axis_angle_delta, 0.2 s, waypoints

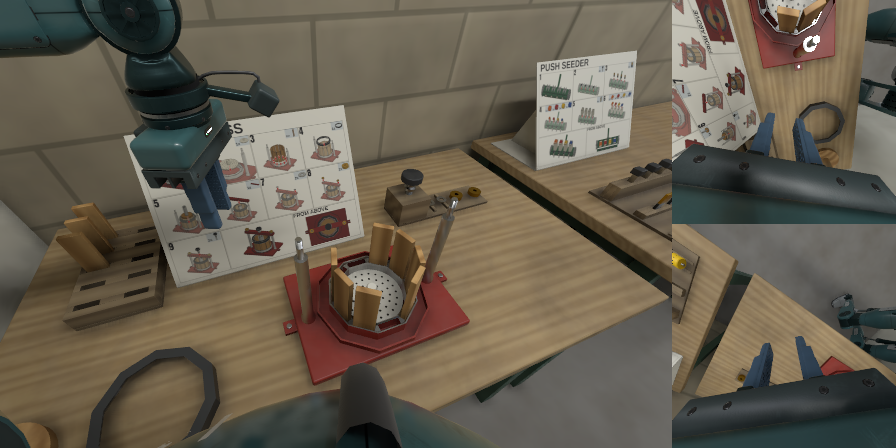R 455 -493 284, 0 1 -100, -95 31 0, 33. L 376 183 257, 0 -1 -100, -100 -4 0, 27. Base. Head 5 43. Camera 112 7 491, 73 6 -68, 8 -100 0

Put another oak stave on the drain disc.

right position: 0.0 0.0 0.0
left position: 1.0 6.1 -1.5; rotation: 0.00 0.00 1.00 4.0
